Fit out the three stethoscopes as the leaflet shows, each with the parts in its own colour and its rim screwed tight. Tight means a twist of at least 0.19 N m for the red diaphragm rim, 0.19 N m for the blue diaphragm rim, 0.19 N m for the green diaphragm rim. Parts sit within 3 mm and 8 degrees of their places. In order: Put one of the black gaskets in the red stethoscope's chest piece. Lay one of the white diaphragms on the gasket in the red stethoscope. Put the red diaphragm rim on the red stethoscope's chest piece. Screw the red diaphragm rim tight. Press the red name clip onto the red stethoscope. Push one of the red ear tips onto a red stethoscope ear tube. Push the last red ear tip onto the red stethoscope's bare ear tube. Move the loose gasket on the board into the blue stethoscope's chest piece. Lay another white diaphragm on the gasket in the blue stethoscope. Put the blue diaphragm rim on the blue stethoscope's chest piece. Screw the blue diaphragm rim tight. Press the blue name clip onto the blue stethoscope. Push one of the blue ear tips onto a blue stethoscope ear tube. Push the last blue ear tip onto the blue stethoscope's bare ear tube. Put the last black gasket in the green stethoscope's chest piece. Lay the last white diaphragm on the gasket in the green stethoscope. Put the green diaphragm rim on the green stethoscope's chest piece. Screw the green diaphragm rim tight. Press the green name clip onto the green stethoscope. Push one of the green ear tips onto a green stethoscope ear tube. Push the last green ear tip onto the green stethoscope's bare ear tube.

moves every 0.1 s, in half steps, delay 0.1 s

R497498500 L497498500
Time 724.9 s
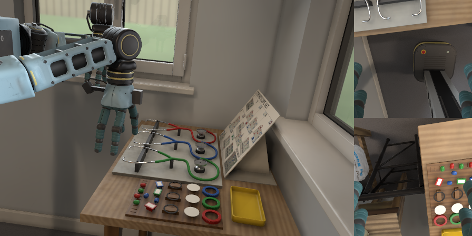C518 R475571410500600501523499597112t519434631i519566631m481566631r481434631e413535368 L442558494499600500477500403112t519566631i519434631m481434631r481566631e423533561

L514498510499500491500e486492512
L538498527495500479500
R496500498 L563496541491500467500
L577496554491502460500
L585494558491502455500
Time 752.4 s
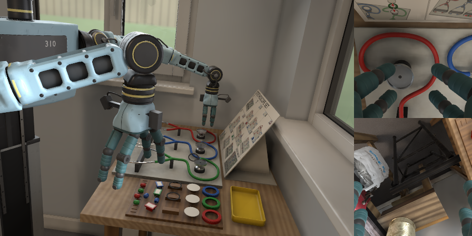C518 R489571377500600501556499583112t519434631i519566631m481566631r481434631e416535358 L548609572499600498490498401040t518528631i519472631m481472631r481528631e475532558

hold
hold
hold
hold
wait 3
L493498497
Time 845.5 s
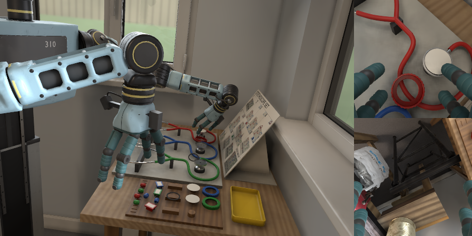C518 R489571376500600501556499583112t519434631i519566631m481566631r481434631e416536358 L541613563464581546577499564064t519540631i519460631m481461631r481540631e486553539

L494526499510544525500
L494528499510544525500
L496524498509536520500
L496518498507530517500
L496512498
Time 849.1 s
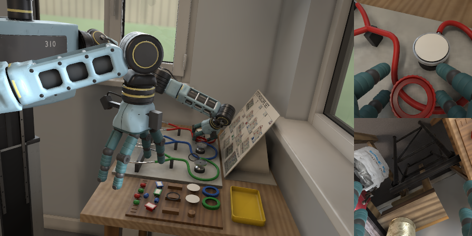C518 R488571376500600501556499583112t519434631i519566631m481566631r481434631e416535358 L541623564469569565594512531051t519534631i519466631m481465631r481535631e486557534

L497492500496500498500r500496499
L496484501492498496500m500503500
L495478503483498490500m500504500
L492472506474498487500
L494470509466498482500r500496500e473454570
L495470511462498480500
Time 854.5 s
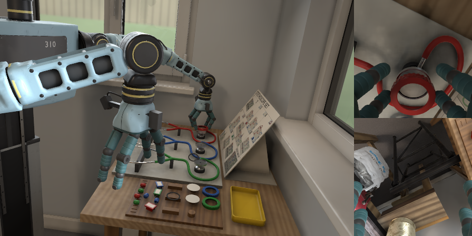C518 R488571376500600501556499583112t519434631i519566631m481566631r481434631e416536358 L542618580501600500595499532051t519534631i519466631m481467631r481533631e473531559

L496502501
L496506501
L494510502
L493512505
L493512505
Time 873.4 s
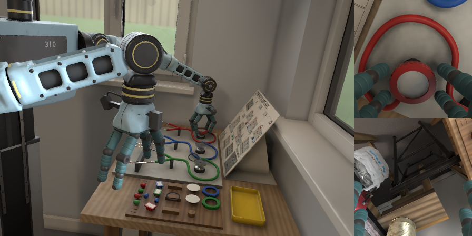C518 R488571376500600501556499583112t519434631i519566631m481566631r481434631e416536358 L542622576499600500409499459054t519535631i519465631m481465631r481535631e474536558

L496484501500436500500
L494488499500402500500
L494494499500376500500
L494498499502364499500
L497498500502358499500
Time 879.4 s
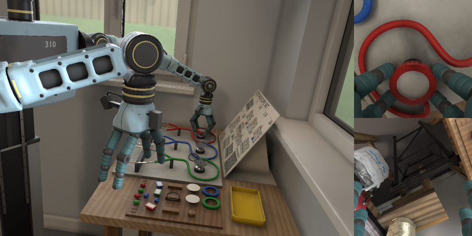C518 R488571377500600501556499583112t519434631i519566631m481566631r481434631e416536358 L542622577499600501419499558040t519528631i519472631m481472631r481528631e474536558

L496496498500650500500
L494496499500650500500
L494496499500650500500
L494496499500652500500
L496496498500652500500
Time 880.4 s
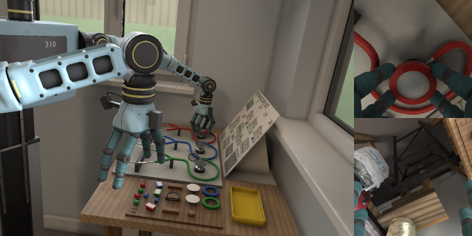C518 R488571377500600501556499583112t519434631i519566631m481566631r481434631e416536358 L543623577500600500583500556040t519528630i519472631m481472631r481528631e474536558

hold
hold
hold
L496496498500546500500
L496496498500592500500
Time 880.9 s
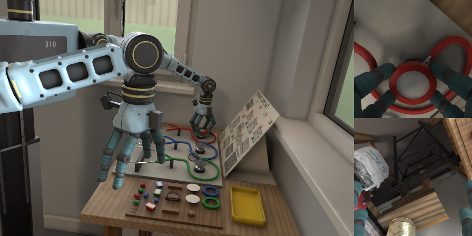C518 R488571376500600501556499583112t519434631i519566631m481566631r481434631e416536358 L543623577501600500587500550039t519528630i519472631m481472631r481528631e474535558

L496496498500628500500
L494496499500644500500
L494496499500648500500
L494496499500650500500
L494496499499652498500
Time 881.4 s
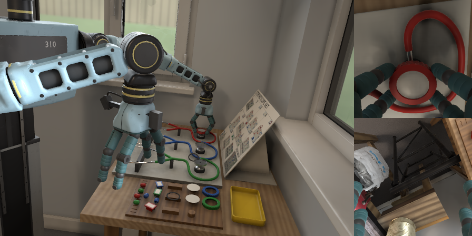C518 R489571376500600501556499583112t519434631i519566631m481566631r481434631e416536358 L543623577500600499595500467040t519527630i519472631m481472631r481528631e474536558

L496496501499644498500
L496496501499608498500
hold
hold
hold
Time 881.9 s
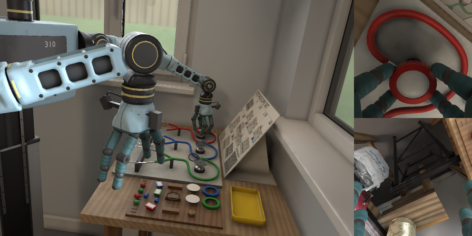C518 R488571376500600501556499583112t519434631i519566631m481566631r481434631e416536358 L543623576500600499547499412040t519527630i519471631m481473631r481528631e474536558

hold
hold
L496496501500520500500
L496496501500538500500
L496496501502550499500
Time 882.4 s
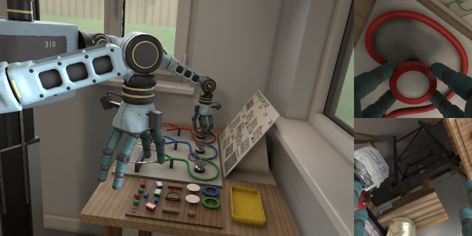C518 R488571376500600501556499583112t519434631i519566631m481566631r481434631e416536358 L543623576500600499542499409039t520527630i519472630m481473631r481528631e474536558

L494496499502552499500
L494496499502540499500
L494496499500526500500
Lt498491498r501479494
hold
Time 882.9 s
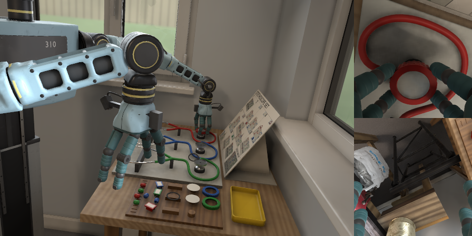C518 R489571376500600501556499583112t519434631i519566631m481566631r481434631e416536358 L543623576500600500519500402038t520526630i519473630m481473631r481529631e474535559

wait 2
Lt499493498i501512497m501513496r501485496
Lt500498499i500504499m500504499r500495499
Lt500501500i500499500m500499500r500501500
Lt500503500i500497500m500497500r500503500
Lt499505500i500495500m500495500r500505500
hold
Li500498500m500497500r500502500
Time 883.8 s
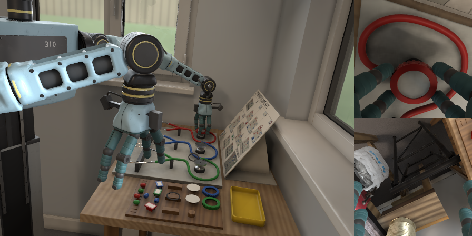C518 R488571376500600501556499583112t519434631i519566631m481566631r481434631e416536358 L543622576500600500517500401045t520530630i519470630m481470631r481532631e474535559

Li500499500m500497500r500501500
Lt499501500i500499500
Lt499501501i500499501
hold
hold
Li500499500e505498497
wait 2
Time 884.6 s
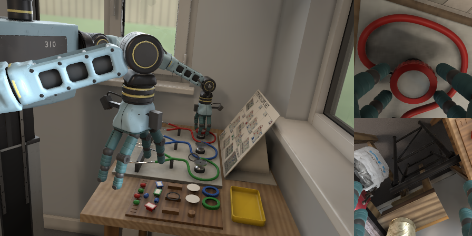C518 R488571376500600501556499583112t519434631i519566631m481566631r481434631e416536358 L543622576500600500516500401051t519534631i519466631m481466631r481534631e474535558

hold
L496482501
L496458501
L490440485500502500500e483456517
Re502502503 L481432459500506500500e472446522
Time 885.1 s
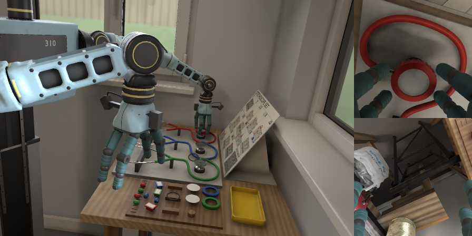C518 R489571376500600501556499583112t519434631i519566631m481566631r481434631e416535358 L543620577500600500516500401052t519534631i519466631m481466631r481534631e474533559

L471444427500510500500
L462462397498514501500
L457484376498518501500
L456496365498520501500
L456500360498522501500
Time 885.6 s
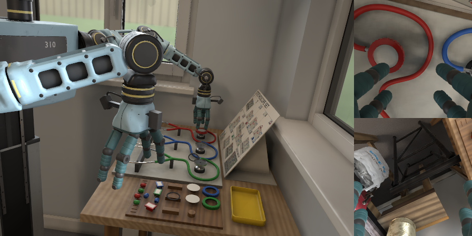C518 R488571376500600501556499583112t519434631i519566631m481566631r481434631e416536358 L538611563500600500509500400052t519534631i519466631m481466631r481534631e468522563

L455498358498522501500
L455496358498522501500
L452496358497522500500
L452498358497522500500
L453500357497522500500
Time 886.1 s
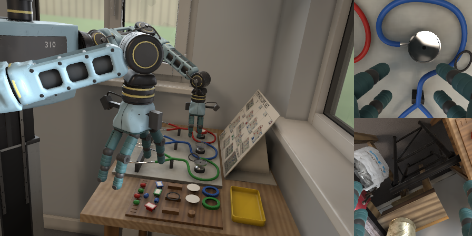C518 R488571376500600501556499583112t519434631i519566631m481566631r481434631e416536358 L530611536500600501495501400052t519534631i519466631m481466631r481534631e467519563

L455502358498520501500
L455500363498520501500
L455500366498520501500
L455498366497520500500
L452500362499522498500e546574461
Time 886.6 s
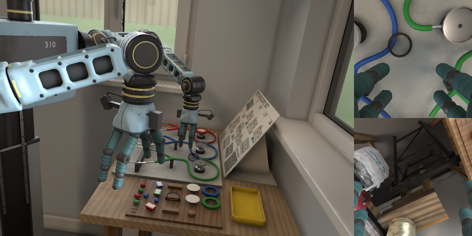C518 R488571376500600501556499583112t519434631i519566631m481566631r481434631e416536358 L521612509499600500481500402052t519534631i519466631m481466631r481534631e471526561

L451500361499522498500
L452500358500522500500
L457498359500522500500
L457498359500522500500
L456496360499522498500
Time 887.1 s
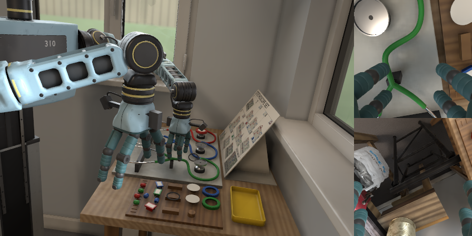C518 R488571376500600501556499583112t519434631i519566631m481566631r481434631e416535358 L512612482499600500466500406052t519534631i519466631m481466631r481534631e481542551

L452498362497520500500e546566395
L451498364497520500500
L452500365500520500500
L454504364500520500500
L455524370500516500500
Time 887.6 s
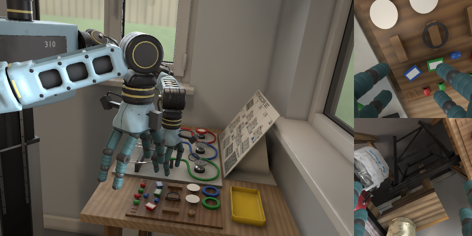C518 R488571376500600501556499583112t519434631i519566631m481566631r481434631e416535358 L503612455499600500454500411052t519534631i519466631m481466631r481534631e489555531

L459550379
L466564399
L473562424
L480546451
hold
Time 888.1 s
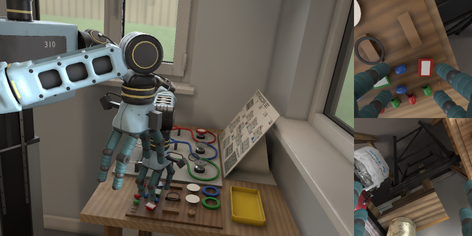C518 R488571376500600501556499583112t519434631i519566631m481566631r481434631e416535358 L496620432499600501447500415052t519534631i519466631m481466631r481534631e490563509

hold
hold
hold
hold
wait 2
L500500500
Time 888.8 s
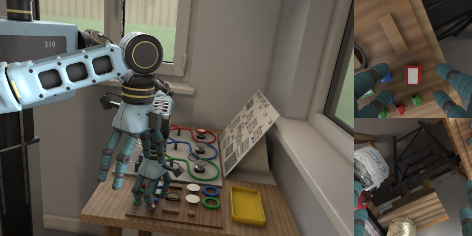C518 R488571376500600501556499583112t519434631i519566631m481566631r481434631e416535358 L495624429499600500448500415052t519534631i519466631m481466631r481534631e489565506

L501500502
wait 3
L498500501t500499500i500501500m500501500r500499500
L497502500t500488500i500512500m500512500r500488500
L497508500
L496516501t500498500i500502500m500502500r500498500
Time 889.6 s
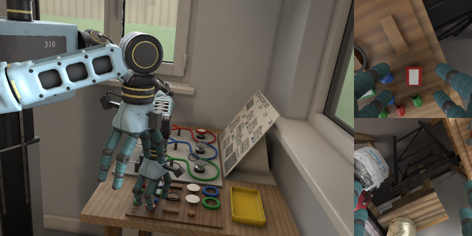C518 R488571376500600501556499583112t519434631i519566631m481566631r481434631e416535358 L495624429499600500448500415048t519531631i519467631m481468631r481532631e489565506

L495524503t500495498i500509498m500509498r500491498
L495528503t500497499i500503499m500503499r500497499
L493526505t500491498i500511498m500510498r500489498
L494520502t500490498i500514496m500514496r500486496
Lt500500501i500501500m500501500r500499500
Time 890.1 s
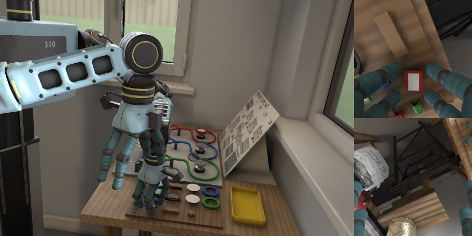C518 R488571376500600501556499583112t519434631i519566631m481566631r481434631e416535358 L495628430499600500447500415026t519521630i519478630m481479630r481521630e489566506

Lt500504502i500495502m500495502r500505502
Lt500506502i500493503m500493503r500508503
L498500501i500496502r500505502
Lt500502500m500498500r500502500
hold
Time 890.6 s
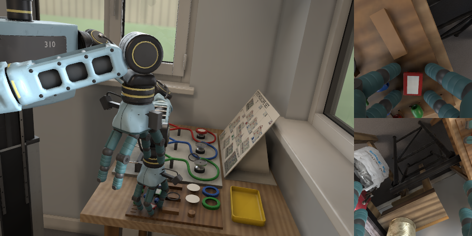C518 R488571376500600501556499583112t519434631i519566631m481566631r481434631e416535358 L495630430499600500447499415028t519522631i519478631m481478631r481522631e488567506

hold
Lt500495500i500506500m500505500r500495500
Lm500504500
Lt500495500
Lt500496500i500504500m500504500r500496500
Lt500497499i500505498m500503499r500496499
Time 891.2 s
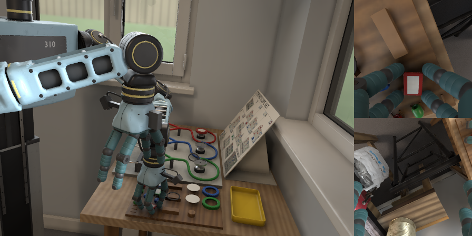C518 R488571376500600501556499583112t519434631i519566631m481566631r481434631e416535358 L495630430499600500448500415020t519518631i519482631m481481631r481518631e488567506

Lt500497499i500506498m500504499r500496499
Lt500496499i500508498m500505499r500495499
Li500506498m500504499
Li500504499r500497499
Lt500502501i500497501m500499501r500502501
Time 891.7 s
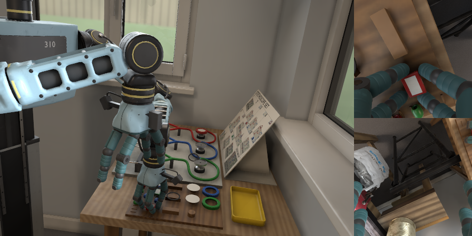C518 R488571376500600501556499583112t519434631i519566631m481566631r481434631e416535358 L495630430499600500448500415009t519513630i519489630m481486630r481513630e488567506

Lt500502501
hold
Li500498501
hold
Lt500501500
Lt500507500i500494500m500494500r500506500
L498496501t500509500i500489500m500492500r500509500
L498492501499500498500i500488500m500492500
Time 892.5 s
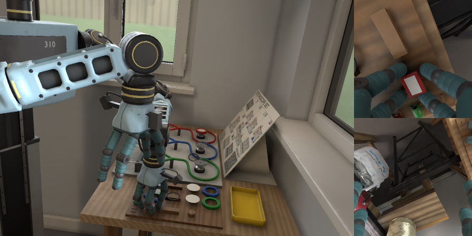C518 R488571376500600501556499583112t519434631i519566631m481566631r481434631e416535358 L495630430499600500448500415016t519516631i519485631m481484631r481516631e488567506

L498482501498494494500i500494500
L498476501496486488500i500499500
L503476500493476480500
L507484500490468472500
L512490499488462469500
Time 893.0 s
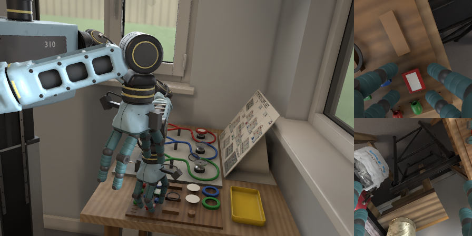C518 R488571376500600501556499583112t519434631i519566631m481566631r481434631e416535358 L495627430504600498453501412032t519524631i519476631m481476631r481524631e489566508

L513496498489460466500
L510500498490460468500
L505506497488462469500
L502512499491470477500
L499516498493480483500
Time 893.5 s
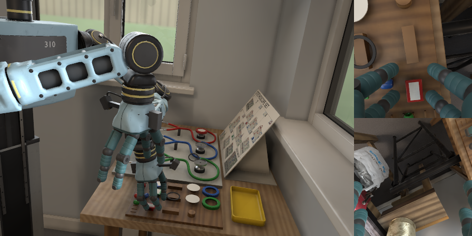C518 R488571376500600501556499583112t519434631i519566631m481566631r481434631e416535358 L498626429526596495477501403032t519524631i519476631m481476631r481524631e487568509

L497512500
hold
hold
hold
hold
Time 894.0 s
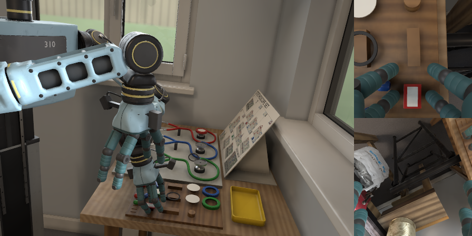C518 R488571376500600501556499583112t519434631i519566631m481566631r481434631e416535358 L499628429533594495486499401032t519524631i519476631m481476631r481524631e486570508

L500502503
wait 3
Lt500495500i500505500m500504501r500495500
L501502502502500499500
Lt500495500i500505500m500504500r500495500
L500504500t500497500i500504500m500505500r500496500
Lt500497499i500505499m500505499r500495499
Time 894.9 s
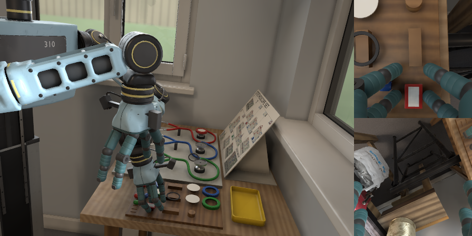C518 R488571376500600501556499583112t519434631i519566631m481566631r481434631e416535358 L499628429534594495486500401022t519519631i519481631m481478631r481520631e486570508

Lt500497499m500506499
Lt500497499i500504499r500496499
Lr500497499
hold
Lt500502501i500498501m500502500r500500501
Li500497501m500503500
hold
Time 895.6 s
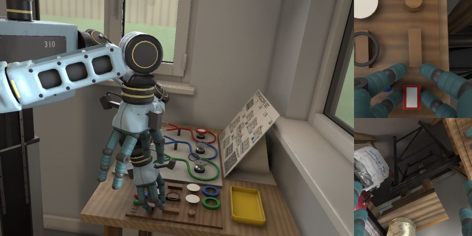C518 R488571376500600501556499583112t519434631i519566631m481566631r481434631e416535358 L499628429534594496486500401013t519515630i519486630m481481631r481517631e486570508

Lm500504500
hold
Lm500505500
L499500498r500501500
L499492498
L499482498m500505499
L499472498
L498470501m500504499
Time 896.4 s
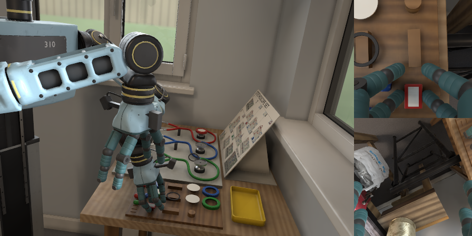C518 R488571376500600501556499583112t519434631i519566631m481566631r481434631e416535358 L499627429534594495486500401018t519517631i519483631m481483632r481519632e486569508

Lr500498500
Lm500503499r500497500
Lr500496499
hold
Lm500502499r500495499
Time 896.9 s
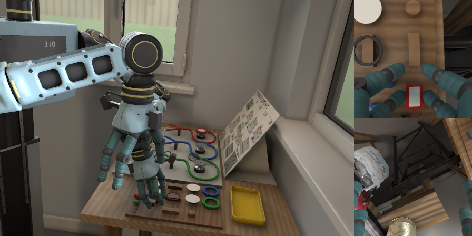C518 R488571376500600501556499583112t519434631i519566631m481566631r481434631e416535358 L499624429534594495486500401018t519517631i519483631m481484631r481519632e487568508

Lr500495499
hold
hold
Lr500495498
hold
